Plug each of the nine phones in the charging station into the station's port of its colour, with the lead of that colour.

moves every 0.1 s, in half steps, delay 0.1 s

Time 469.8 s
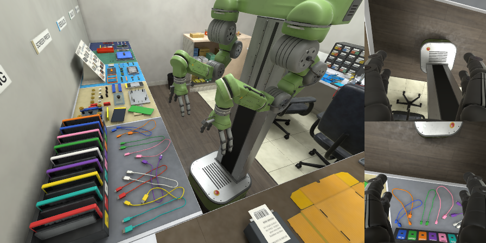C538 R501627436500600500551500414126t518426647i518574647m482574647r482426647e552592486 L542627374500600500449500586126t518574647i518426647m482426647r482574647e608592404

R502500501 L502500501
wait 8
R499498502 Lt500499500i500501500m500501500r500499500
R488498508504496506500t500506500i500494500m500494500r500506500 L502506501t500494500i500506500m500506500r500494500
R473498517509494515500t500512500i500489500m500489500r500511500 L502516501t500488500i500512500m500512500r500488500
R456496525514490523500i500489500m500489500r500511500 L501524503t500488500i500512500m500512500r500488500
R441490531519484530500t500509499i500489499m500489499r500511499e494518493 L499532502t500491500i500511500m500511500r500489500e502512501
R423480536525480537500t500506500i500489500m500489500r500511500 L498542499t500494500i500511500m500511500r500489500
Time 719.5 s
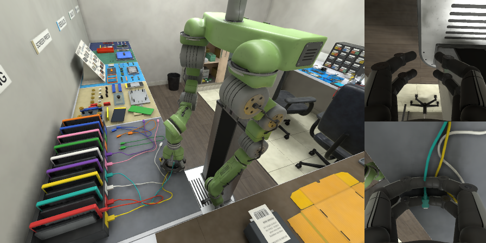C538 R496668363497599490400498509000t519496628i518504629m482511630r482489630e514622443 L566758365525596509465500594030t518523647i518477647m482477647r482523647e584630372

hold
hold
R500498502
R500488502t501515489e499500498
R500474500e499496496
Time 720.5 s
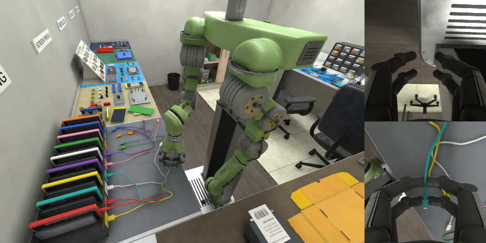C538 R493656362491599489400490499000t519495629i518505629m482511630r482489630e514620440 L565758365525596509465500594030t518523647i518477647m482477647r482523647e583630372

R456444487494452542500
R456454487490454543500
R457464483486456542500
R460474478484458541500
R461484474482460541500
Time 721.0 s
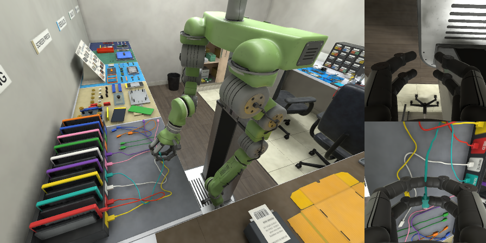C538 R481642358462588471420453462000t519495629i518505629m482511630r482489630e515626441 L566758365525596509465500594030t518523647i518477647m482477647r482523647e584630372

R461488474478462540500
R459490474475462537500
R458494469471458534500
R460500462468452531500
R460508451465448527500
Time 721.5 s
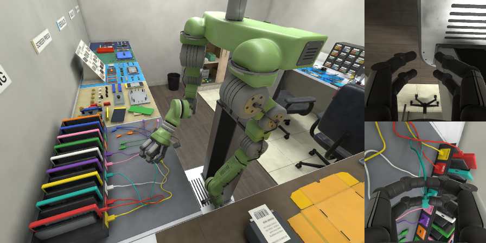C538 R470638349452563439459422452000t519495629i518505629m482511630r482489630e516636453 L566758365525596509465500594030t518523647i518477647m482477647r482523647e584630372

R460514443462444522500
R460516443459444515500
R460516445461448509500
R457516447462448505500
R455514446461448501500
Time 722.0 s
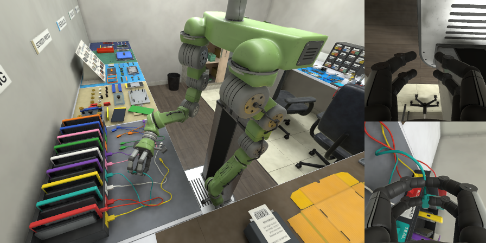C538 R461640334482530406495405470000t519495629i518505629m482511630r482489630e516641452 L566758365525596509465500594030t518523647i518477647m482477647r482523647e584630372

R453510448461452499500
R453506456470462497500
R457502467480474497500
R471500483490488500500
R485498494
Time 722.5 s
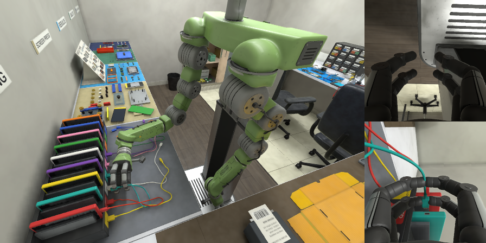C538 R450643321520501402501400499000t519495629i518505629m482511630r482489630e495640433 L565758365525596509465500594030t518523647i518477647m482477647r482523647e584630372

hold
hold
hold
hold
R500500500
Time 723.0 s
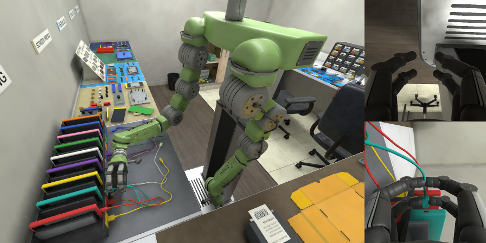C538 R448642320521500402501400500000t519495629i518505629m482511630r482489630e492639431 L566758365525596509465500594030t518523647i518477647m482477647r482523647e584630372

R496498499
R492496498
R493496496
R493498496
R492498498
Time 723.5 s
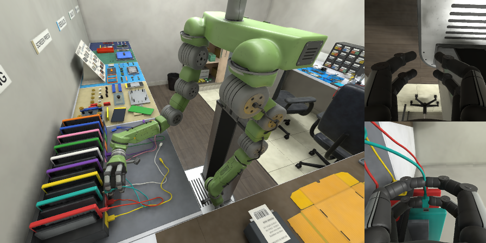C538 R446642319521500402501400500000t519495629i518505629m482511630r482489630e491639430 L565758365525596509465500594030t518523647i518477647m482477647r482523647e584630372

R490498498
R490498498500502500500
R492498498
R490498498
R488498497
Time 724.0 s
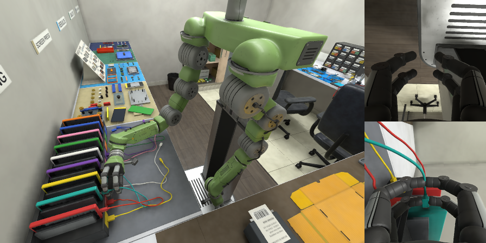C538 R444642318520500402501400500000t519495629i518505629m482511630r482489630e490638429 L566758365525596509465500594030t518523647i518477647m482477647r482523647e584630372

R484500496
R484500496
R482498496
R484498496
R484498496t499515489
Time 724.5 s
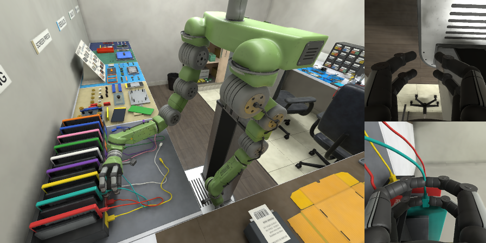C538 R443642317521500402501400500000t519495629i518505629m482511630r482489630e488637428 L566758365525596509465500594030t518523647i518477647m482477647r482523647e584630372

hold
R490498498
R494498501
R496498501
R500498502
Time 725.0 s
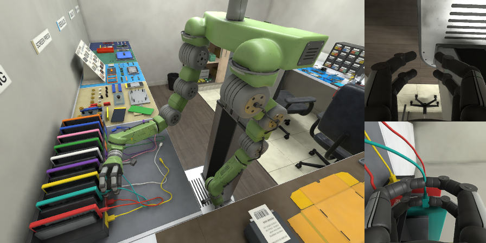C538 R443642318520500402501400500000t518495629i518505629m482511630r482489630e488637428 L566758365525596509465500594030t518523647i518477647m482477647r482523647e584630372

hold
hold
R500500502
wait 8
Rt500514490i500477482m500475483r500525483
Rt500505495i500488490m500485490r500516490
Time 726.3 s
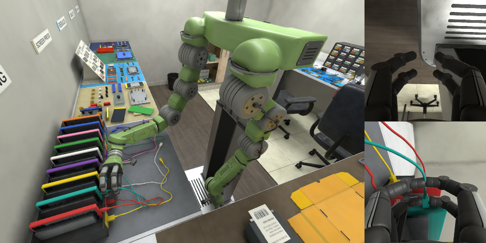C538 R443642318520500402501400500000t518495629i518505629m482511630r482489630e489637429 L566758365525596509465500594030t518523647i518477647m482477647r482523647e584630372

R500498500t500493501i500504499m500499498r500501498
Rt500487502i500513501m500507501r500494501
R500498500t500487503i500515502m500507501r500493501
Rt501491502m500507501r500493501
Rt501497501i500505501m500503501r500496501
Rr500499500
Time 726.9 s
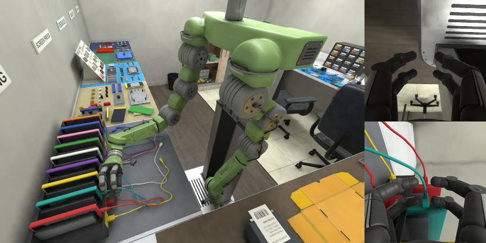C538 R443642318520500402501400500020t518482631i518518631m482518630r482483631e489637429 L565758365525596509465500594030t518523647i518477647m482477647r482523647e584630372

Rt500501500i500499500m500499500
hold
hold
R503498503
R503498505
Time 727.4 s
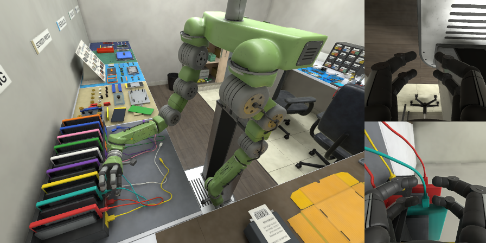C538 R443642318520500402501400500020t519482631i518518631m482518631r482481631e489637429 L565758365525596509465500594030t518523647i518477647m482477647r482523647e584630372

R502500511
R498498518502500500500
R497494528506500499500
R497488530512498503500
R498480524521498505500
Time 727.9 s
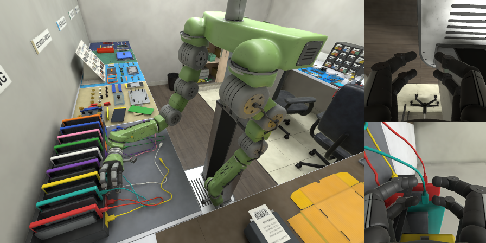C538 R442641321520502402501400498020t519482631i518518631m482518631r482481631e490638431 L565758365525596509465500594030t518523647i518477647m482477647r482523647e584630372

R498470516531500507500
R499468512537500507500
R498466508539500507500
R499468506537500507500
R499472506531500507500
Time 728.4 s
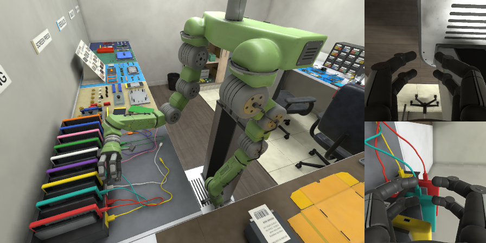C538 R442635326520531407507405470020t519482631i518518631m482518631r482481631e488635430 L565758365525596509465500594030t518523647i518477647m482477647r482523647e584630372

R501480504523500506500
R501486502514500503500
R501492502506500501500
hold
hold
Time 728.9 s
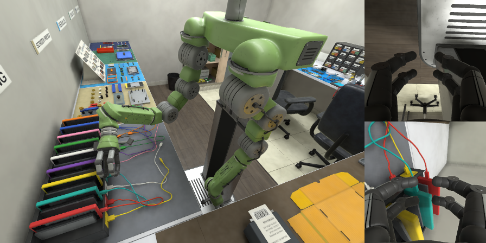C538 R441631327517548414510412453020t519482631i518518631m482518631r482481631e485630426 L565758365525596509465500594030t518523647i518477647m482477647r482523647e584630372

hold
hold
hold
hold
hold
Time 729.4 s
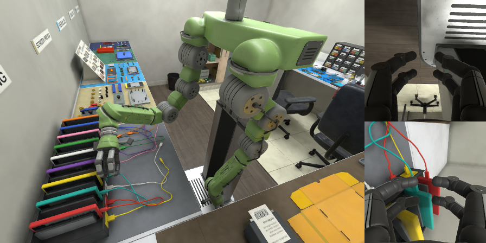C538 R441631327517548414510412453020t519482631i518518631m482518631r482481631e485630426 L565758365525596509465500594030t518523647i518477647m482477647r482523647e584630372

R514504512506506501500
R529508525514514503500
R551514543522526503500
R568522560530538503500
R578528568537544501500
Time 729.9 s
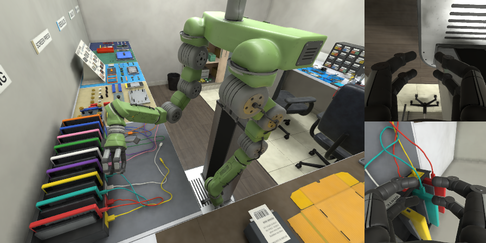C538 R447634332508557418506418444020t519482631i518518631m482518631r482481631e492633430 L565758365525596509465500594030t518523647i518477647m482477647r482523647e584630372

R580530571542546498500
R578534570543548494500
R574538567544550490500
R569540564543552486500
R565540563542554481500
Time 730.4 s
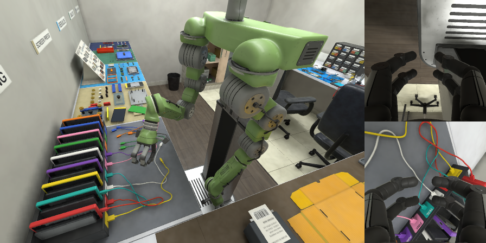C538 R467643351480582447474443422020t519482631i518518631m482518631r482481631e510634440 L566758365525596509465500594030t518523647i518477647m482477647r482523647e584630372

R558540557541554475500
R548540549541556473500
R537538536538554470500
R525536525530550468500
R513528515521538474500e490444483 Le502500500
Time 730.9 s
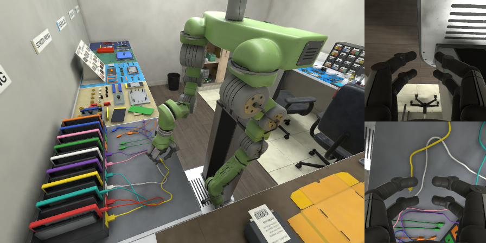C538 R481654366484598491427482434020t519482631i518518631m482518631r482481631e512623439 L566758365525596509465500594030t518523647i518477647m482477647r482523647e584630372

R504516507512524482500
R501508504506512491500
hold
hold
R500498500
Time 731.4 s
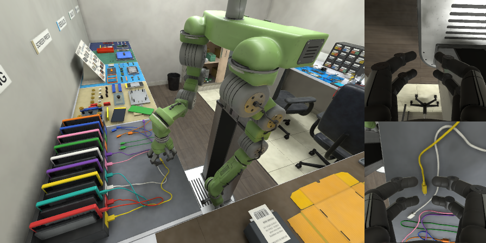C538 R483658369498600504414500449020t519482631i518518631m482518631r482481631e510615436 L565758365525596509465500594030t518523647i518477647m482477647r482523647e584630372

hold
hold
hold
R498500500
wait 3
R501514502
R503530503
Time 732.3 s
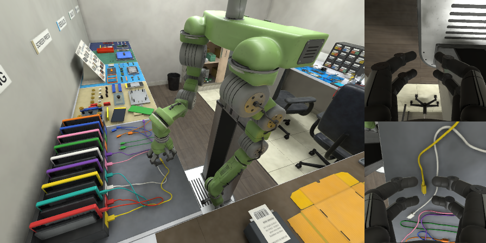C538 R483658369498600504414500449020t519482631i518518631m482518631r482481631e510615436 L566758365525596509465500594030t518523647i518477647m482477647r482523647e584630372

R503542503500498500500
R503544503
R503534503
R502520500
R500508500
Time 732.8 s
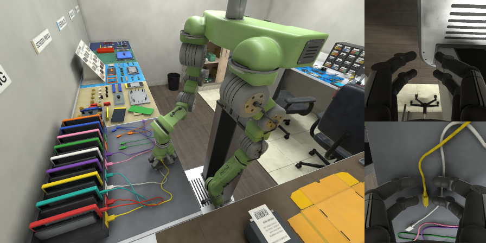C538 R484668369498600504414500449020t519482631i518518631m482518631r482481631e511620437 L566758365525596509465500594030t518523647i518477647m482477647r482523647e584630372

hold
hold
Rt500504500i500495500m500495500r500505500
hold
Rt500504500m500495500r500505500
Rt500503500i500495500m500495500r500505500
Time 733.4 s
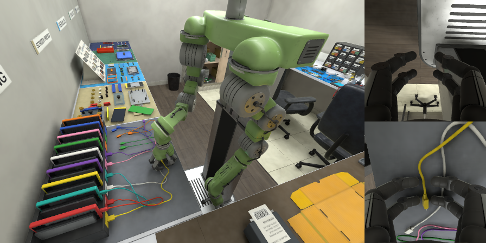C538 R484669369498600504414500448014t519485631i518515631m482515631r482484631e511621438 L566758365525596509465500594030t518523647i518477647m482477647r482523647e584630372

Rt500503500i500495500m500495500r500505500
Rt500503500i500495500m500495500r500505500
Rt500504500i500495500m500499500r500500499
Rt500504500i500495500r500500499
Rt500504500i500495500
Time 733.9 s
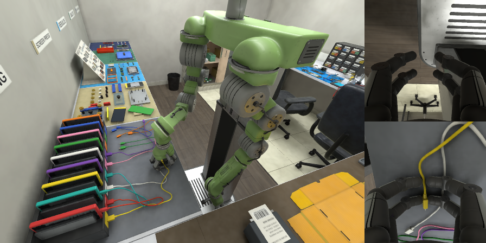C538 R484669369498600504414500448004t519489630i518509630m482511631r482488632e511621438 L566758365525596509465500594030t518523647i518477647m482477647r482523647e584630372

Rt500504500i500495500m500500499
Rt500504500i500495500
Rt500505500i500494500
Rt500503497i500493496m500494497r500506497
Rt500511492i500483488m500483490r500517490
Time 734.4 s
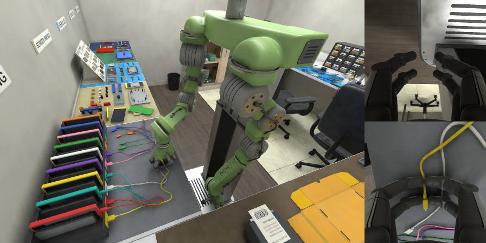C538 R484669369498600504414500449000t519492632i518506632m482511631r482488631e511621438 L566758365525596509465500594030t518523647i518477647m482477647r482523647e584630372

Rt500517486i500474478m500475482r500525482
Rt500518486i500473477m500475481r500526480
hold
Ri500474479
Rr500525482
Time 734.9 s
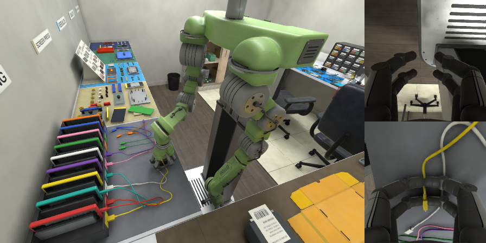C538 R484669369498600504414500449000t519494630i518505630m482509629r482490629e511621438 L566758365525596509465500594030t518523647i518477647m482477647r482523647e584630372

hold
hold
R500488502
R498472500500498500500
R491454496498490500500
R480442489499482498500
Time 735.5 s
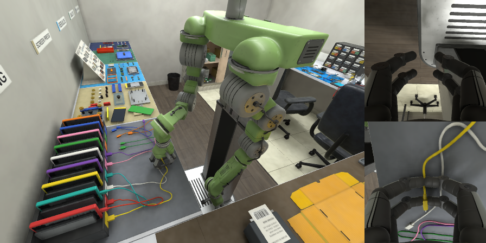C538 R484665369498600504415500447000t519494630i518505630m482509629r482490629e511619437 L566758365525596509465500594030t518523647i518477647m482477647r482523647e584630372

R459444476497462497500
R437452462494440499500
R425460451491426502500e463488450
R425464445487422503500e459492449
R423472443489420503500 Le497500505
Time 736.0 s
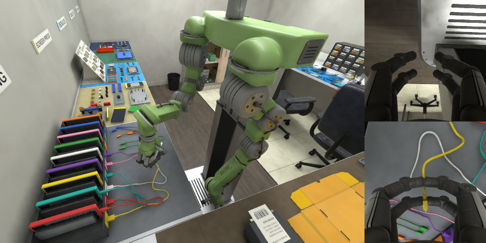C538 R469652359498600497450497413000t519494630i518504630m482509629r482490629e504614428 L566758365525596509465500594030t518523647i518477647m482477647r482523647e584630372

R424476439491416504500
R425476435489418502500
R430476434490424500500
R436480441492440498500
R445484454494458499500
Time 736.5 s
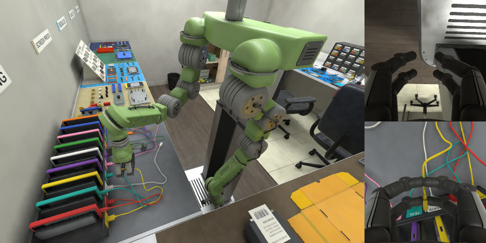C538 R450646342504599489521489403000t519494630i518504630m482509629r482490629e489610410 L566758365525596509465500594030t518523647i518477647m482477647r482523647e584630372

R463492475496478501500
R480496491
hold
hold
R502500500
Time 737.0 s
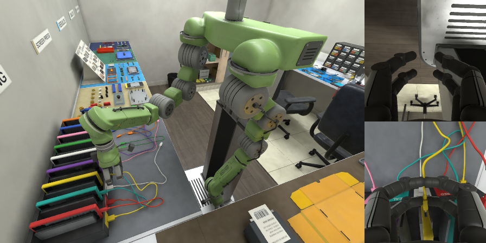C538 R442644337506599488534487407000t519494630i518504630m482509629r482490629e481605403 L565758365525596509465500594030t518523647i518477647m482477647r482523647e584630372

hold
hold
R501498502498500500500
hold
R498500501
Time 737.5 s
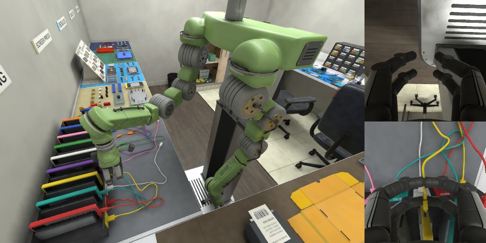C538 R442644336506599487534486407000t519494630i518504630m482509629r482490629e481606404 L565758365525596510465500594030t518523647i518477647m482477647r482523647e584630372

R494500501
R490500500
R490498498500502498500
R490500498
R492498500500500500500
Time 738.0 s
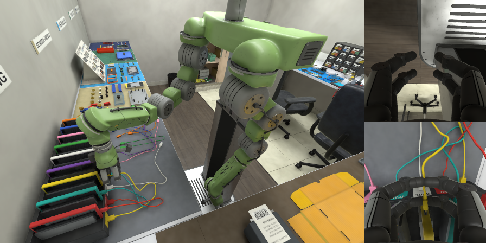C538 R440645335507599488533486407000t519494630i518504630m482509629r482490629e480605403 L565758365525596510465500594030t518523647i518477647m482477647r482523647e584630372

R492498500
R492498500
R490498498
R490498498
R488498497
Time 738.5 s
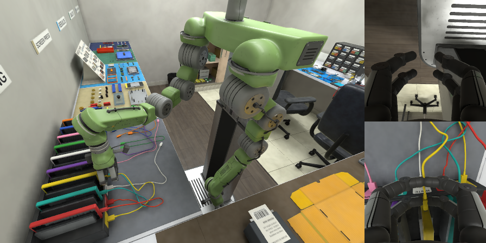C538 R438644335507599488534486407000t519494630i518504630m482509629r482490629e478604402 L566758365525596509465500594030t518523647i518477647m482477647r482523647e584630372

R488498497
R488498497
R484498498
hold
hold
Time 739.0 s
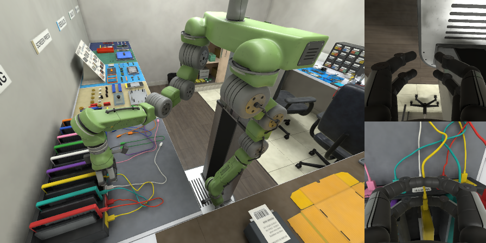C538 R437645334507599488534486407000t519494630i518504630m482509629r482490629e477603401 L566758365525596509465500594030t518523647i518477647m482477647r482523647e584630372

R488498499
R492498500
R496498501
R500498502
hold
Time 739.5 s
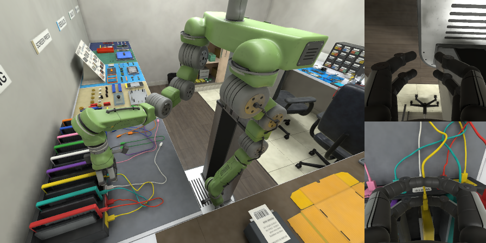C538 R437645334506599487534486407000t519494630i518504630m482509629r482490629e478604401 L566758365525596509465500594030t518523647i518477647m482477647r482523647e584630372

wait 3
R500500502
hold
R500500502500500500500
hold
Rt500516488i500476481m500476483r500524483
R500498502t500508493i500486489m500485490r500516490
Rt500496499i500503497m500500498r500501498
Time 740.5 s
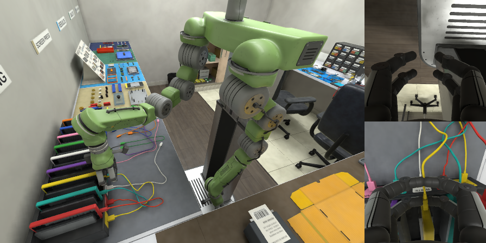C538 R437645334506599487534486407000t519494630i518504630m482509629r482491629e478604401 L565758365525596509465500594030t518523647i518477647m482477647r482523647e584630372

Rt500488502i500514501m500509501r500492501
R500498502t500487502i500516501m500510501r500491501
Rt499490501i500515502m500510502r500490502
Rt499497500i500506501m500504501r500495501
Rt500501499i500501500r500499500
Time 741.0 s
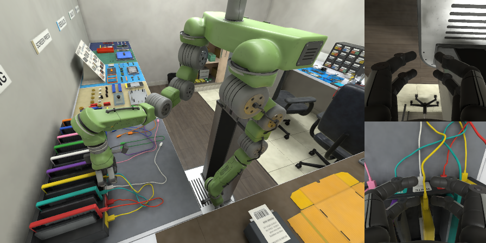C538 R437645334506599488534486407021t519481631i518518630m482518630r482483630e478603401 L565758365525596510465500594030t518523647i518477647m482477647r482523647e584630372

Ri500498500m500499500
R503498503
Rr500501500
hold
R503496503
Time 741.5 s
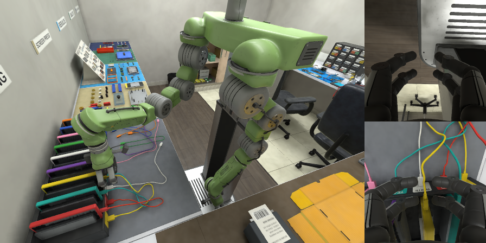C538 R437644335506599488534486407020t519482630i518518631m482518631r482482630e478603401 L565758365525596510465500594030t518523647i518477647m482477647r482523647e584630372

R503490505
R501480504
R499468506504500501500
R501462506506500501500
R501466506506500501500
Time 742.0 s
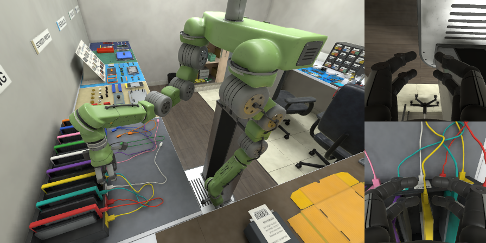C538 R437640335506599489534488407020t519482630i518518631m482518631r482482630e478601401 L565758365525596509465500594030t518523647i518477647m482477647r482523647e584630372

R501476506504500501500
hold
hold
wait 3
R501496502
hold
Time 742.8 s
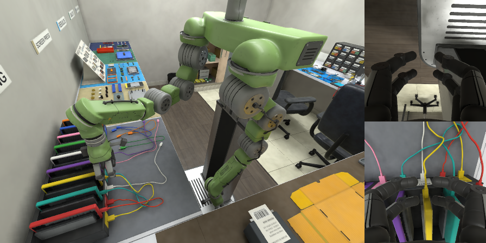C538 R437636336505599492534490406020t519482630i518518631m482518631r482482630e478597400 L565758365525596510465500594030t518523647i518477647m482477647r482523647e584630372

hold
R506502518502506500500
R510504537501514502500
R516510563501528502500e530512555 Le502500500
R519514583502540500500
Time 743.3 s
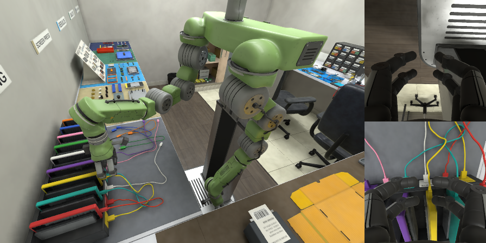C538 R438636339504600492529491405020t519482630i518518631m482518631r482482630e479598403 L565758365525596510465500594030t518523647i518477647m482477647r482523647e584630372

R520520589504548501500
R518522580504552501500
R513518557504544501500
R509514531504532501500
R503508513502516500500
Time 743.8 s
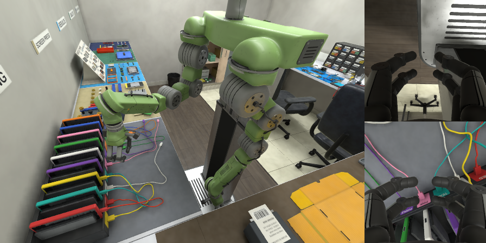C538 R442641359499600493488493401020t519482630i518518631m482518631r482482630e489603420 L565758365525596509465500594030t518523647i518477647m482477647r482523647e584630372

hold
hold
hold
B500499500
B498491500
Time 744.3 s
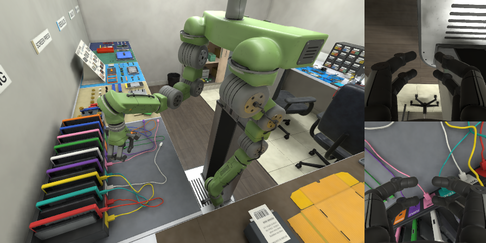C538 R443642361499600494481493402020t519482630i518518631m482518631r482482630e490604421 L565758365525596509465500594030t518523647i518477647m482477647r482523647e584630372

B494477500
R500498508 B490462501
B488452501
B487448500
B488452500
